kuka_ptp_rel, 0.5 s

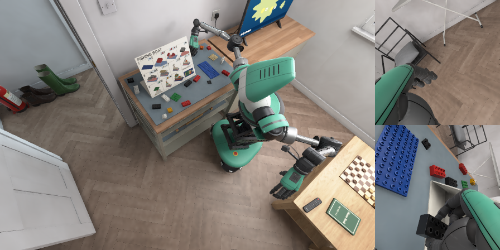R joints 79 107 -52 68 138 -102 -121, 372 -615 94, 35 -2 -94, 4 100 0, 16, tips 15 25 124, 15 68 125, 6 45 63, -10 43 56, -22 42 50. L joints 105 146 -41 130 106 -88 30, 245 500 205, 0 1 -100, -77 -64 0, 96, tips 15 12 123, 21 -106 124, 4 -106 125, -13 -107 122, -28 -104 102. Torso joints 86. Base. Camera 744 503 1054, -16 -44 -88, -97 26 4

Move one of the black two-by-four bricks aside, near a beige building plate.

R: PTP_REL {A1 -0.34, A2 -0.64, A3 -2.58, A4 0.45, A5 -0.07, A6 1.07, A7 -3.29}
R: GRIP(0.7)
